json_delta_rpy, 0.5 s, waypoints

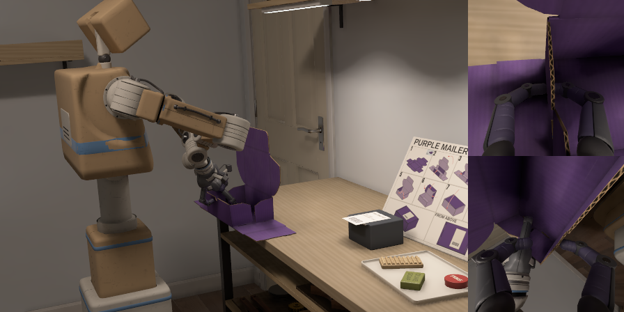R 355 24 913, 41 43 -80, -78 -29 -56, 41, tips 0 -28 130, 0 29 131. L 446 105 842, 58 -6 -81, -2 -100 6, 0, tips 0 10 128, 0 -5 128. Base. Camera -340 -1933 1458, 36 91 -19, 93 -37 -6

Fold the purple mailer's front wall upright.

{"right": {"position": {"x": 0.7, "y": -0.4, "z": -0.4}, "rotation": {"roll": 0.0, "pitch": -0.1, "yaw": 0.0}, "grip": 0.30, "thumb": {"thumb_x": 0.0, "thumb_y": 0.1, "thumb_z": 0.0}, "index": {"index_x": 0.0, "index_y": -3.0, "index_z": 0.0}}, "left": {"position": {"x": 0.9, "y": -1.0, "z": -9.4}, "rotation": {"roll": -0.2, "pitch": -1.7, "yaw": -0.1}, "thumb": {"thumb_x": 0.0, "thumb_y": -12.0, "thumb_z": -5.9}, "index": {"index_x": 0.0, "index_y": 19.6, "index_z": -10.6}}, "base": {"forward": 0.0, "left": 0.1, "turn_left": 0.0}}
